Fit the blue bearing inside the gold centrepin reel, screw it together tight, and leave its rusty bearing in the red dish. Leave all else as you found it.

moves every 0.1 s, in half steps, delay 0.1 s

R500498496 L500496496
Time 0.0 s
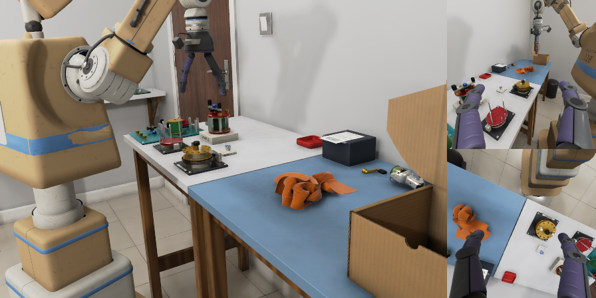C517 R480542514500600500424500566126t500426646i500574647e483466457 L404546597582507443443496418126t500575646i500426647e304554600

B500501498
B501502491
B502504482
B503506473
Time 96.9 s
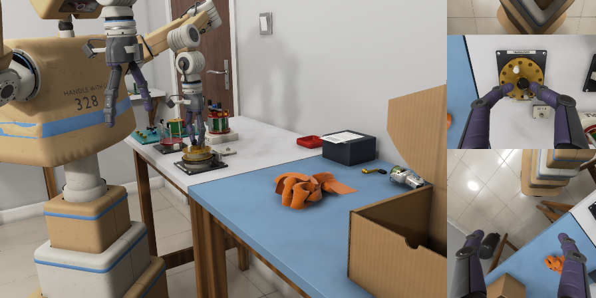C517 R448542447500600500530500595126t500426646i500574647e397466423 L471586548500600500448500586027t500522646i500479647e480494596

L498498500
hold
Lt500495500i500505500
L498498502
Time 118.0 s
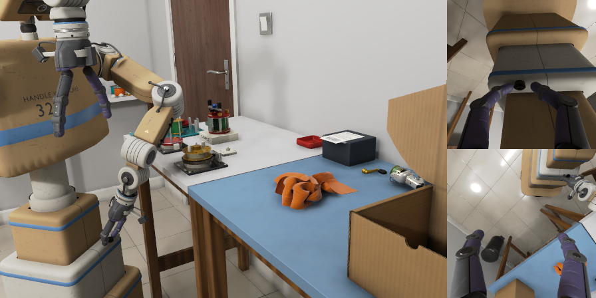C517 R429542434500600500530500595126t500426646i500574647e378466410 L403650517455588514470500405030t500525646i500478646e452553546

Lt500506502
Li500495502
Lt500505502
Li500494502
Lt500504501
hold
Li500494502
Li500493502
Lt500504501
hold
Lt500503501
Li500492502
hold
hold
Lt500503501i500492502
hold
hold
Lt500503501i500491502
hold
hold
Lt500503501
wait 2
L499502508
L499498510500500498500t500502501
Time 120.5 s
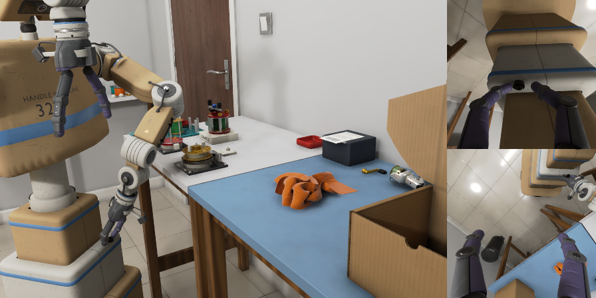C517 R429542434500600500530500595126t500426646i500574647e378466410 L403650517455588514470500405032t500525646i500476647e452553546

L499498510499500494500
L497498508497500490500i500494501
L497498506496500483500t500498499i500496500
L497498506494500477500i500497500
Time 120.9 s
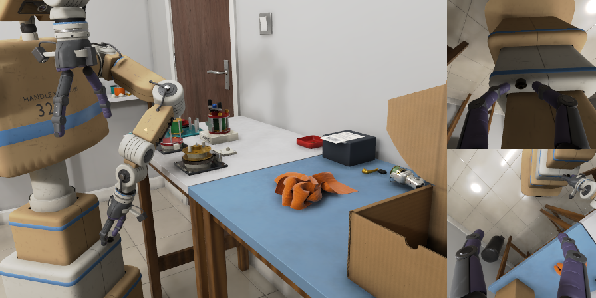C517 R429542434500600500530500595126t500426646i500574647e378466410 L403650518460591513470500405039t500527647i500472648e453553546

L498500504492500475500t500498499i500499500e496506498
L496500504490500475500i500501500e494514501
L496500504490500475500
L496500504492500475500i500503500
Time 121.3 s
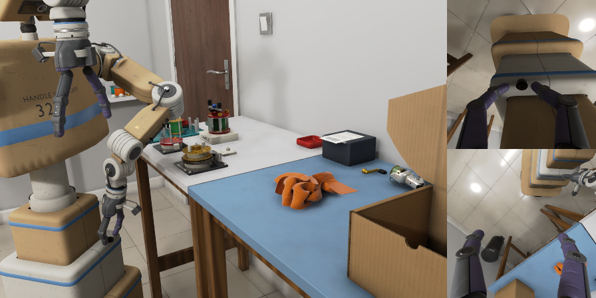C517 R429542434500600500530500595126t500426646i500574647e378466410 L403650518476597508470500405037t500525646i500471647e452553546

L496500502494500481500i500503500e487510489
L498500502495500485500i500504500
L498502502497500490500i500505500e494516503
L498502502497500494500i500505500
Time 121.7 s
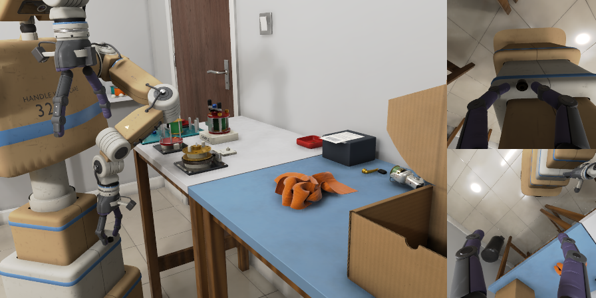C517 R429542434500600500530500595126t500426646i500574647e378466410 L403650518488599504470501405035t500525646i500473647e449555543

hold
Li500505500
Li500506499
hold
Li500506499
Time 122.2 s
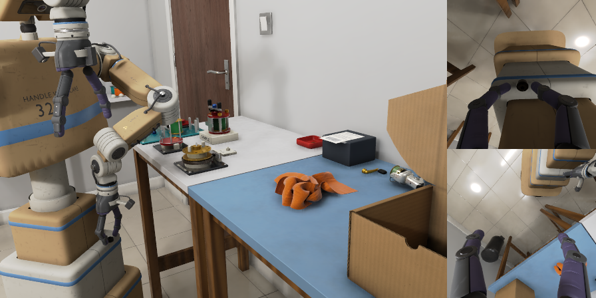C517 R429542434500600500530500595126t500426646i500574647e378466410 L403650519490599504470501405034t500525646i500474647e448557543

hold
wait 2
Lt500496500i500505500
L498500502i500504500
Lt500495500i500504500
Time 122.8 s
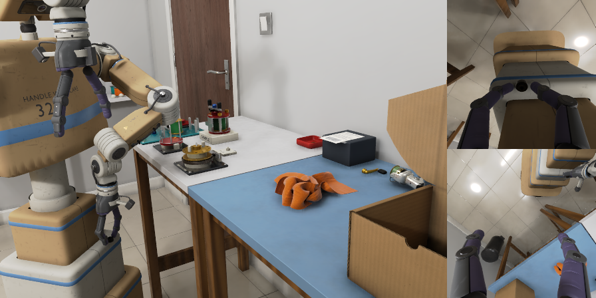C517 R429542434500600500530500595126t500426646i500574647e378466410 L403650518490599503470500405028t500524646i500479646e449557543

Lt500495500i500504500
Lt500495500i500504500
Lt500495500i500504500
Lt500497499i500504499
Lt500491496i500513495
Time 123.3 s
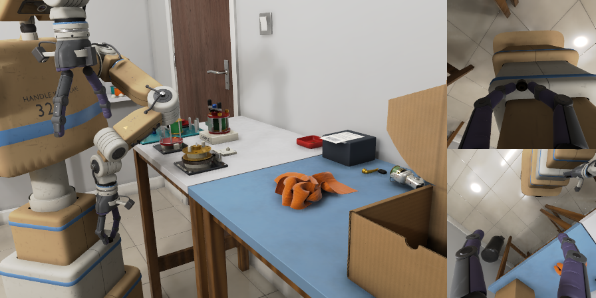C517 R429542434500600500530500595126t500426646i500574647e378466410 L403650518490599503470499405019t500519647i500483647e449557543

Lt500486494i500521491
Lt500486494i500522490
Lt500486494i500522490
hold
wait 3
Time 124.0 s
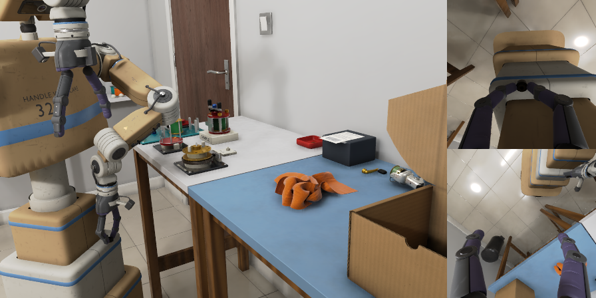C517 R429542434500600500530500595126t500426646i500574647e378466410 L403650518490599503470500405016t500517645i500485646e448557543

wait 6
L500498502
L500496502
L498494502
L498492502
L500492500
L500492500
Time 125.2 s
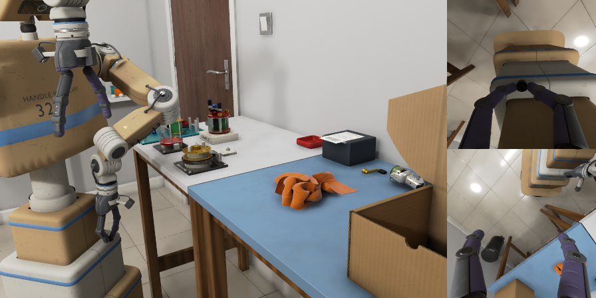C517 R429542434500600500530500595126t500426646i500574647e378466410 L403649518490599503470500405016t500517645i500485646e449556543

L498490502
L498490502
L500492502
L500494500
